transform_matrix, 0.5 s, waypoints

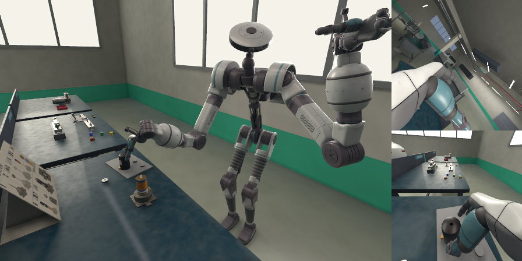R 742 -414 97, 41 -22 -88, -49 -87 -1, 56, tips 22 5 153, 21 110 154, 9 54 93. L 557 523 741, 94 -35 -2, -35 -93 -13, 119, tips 21 13 152, 30 -130 154, 6 -130 154. Base. Camera 1276 626 667, -69 -63 -35, -67 74 0
right matrix: 0.766 -0.492 0.413 0.742 -0.440 -0.870 -0.221 -0.414 0.468 -0.013 -0.883 0.097; gripper: 0.056; thumb: 0.022 0.005 0.153; index: 0.021 0.110 0.154; middle: 0.009 0.054 0.093
left matrix: -0.022 -0.346 0.938 0.557 -0.129 -0.929 -0.346 0.523 0.991 -0.129 -0.024 0.741; gripper: 0.119; thumb: 0.021 0.013 0.152; index: 0.030 -0.130 0.154; middle: 0.006 -0.130 0.154
base: 0.000 0.000 0.000

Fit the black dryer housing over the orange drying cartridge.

right matrix: 0.764 -0.490 0.419 0.756 -0.438 -0.872 -0.221 -0.421 0.473 -0.015 -0.881 0.095; gripper: 0.021; thumb: 0.022 0.024 0.153; index: 0.022 0.089 0.154; middle: 0.009 0.054 0.092
left matrix: -0.023 -0.347 0.938 0.557 -0.129 -0.929 -0.347 0.523 0.991 -0.129 -0.024 0.741
